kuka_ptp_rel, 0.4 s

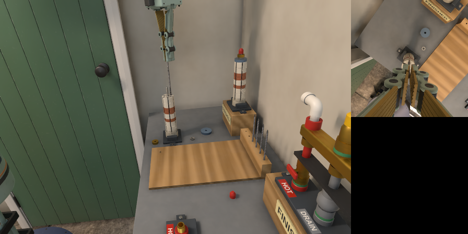R joints -21 35 104 0 41 -9, 735 267 354, 1 0 -100, 50 -87 0, 3. Torso joints 220. Base. Camera 737 -580 534, 0 89 -46, 100 -5 -9

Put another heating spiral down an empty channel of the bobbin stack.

PTP_REL {A1 0.00, A2 3.51, A3 1.65, A4 0.01, A5 -5.16, A6 0.00}
GRIP(0.0)
